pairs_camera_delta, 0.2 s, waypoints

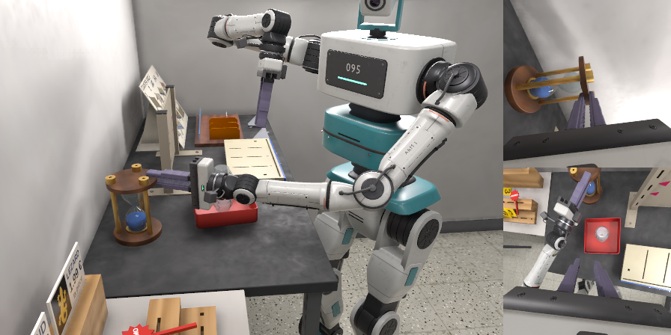R 24 -124 1133, -15 96 21, -9 -23 97, 34. L -261 25 1101, -96 -11 24, 0 -91 -42, 10. Base. Camera 645, 0 -91 -42

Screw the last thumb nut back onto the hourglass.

R: position x=+0 y=+0 z=+0 | L: position x=+1 y=+1 z=+1 rotation rx=+0.0 ry=+0.4 rz=+0.2 grip=+30 | base forward=+0 left=+0 turn_left=+0.0
